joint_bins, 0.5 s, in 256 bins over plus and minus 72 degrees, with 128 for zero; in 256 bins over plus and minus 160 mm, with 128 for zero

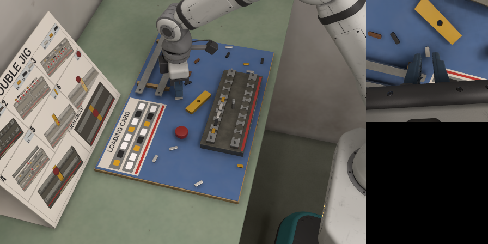R joints 8 32 100 0 47 146, 600 -80 52, 1 0 -100, -43 90 0, 18. Torso joints 429. Camera 269 738 991, 23 -59 -77, -94 -33 -3

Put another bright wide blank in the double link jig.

128 131 129 128 123 129 41 128
